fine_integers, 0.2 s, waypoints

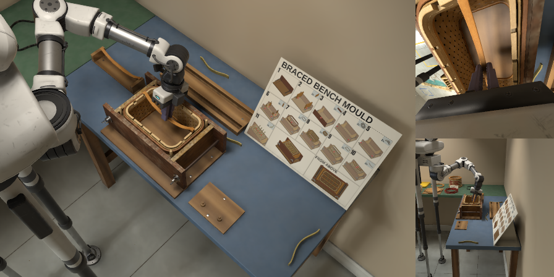R 576 56 124, -26 -5 -96, 94 21 -27, 10. Base. Camera 219 -701 1264, 30 45 -84, 82 -57 -1
57566,5631,12446,-18523,-22979,3084,1022,0,0,0

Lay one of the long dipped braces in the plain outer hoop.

57589,5656,12471,-18498,-22970,3106,14,5,-1,3
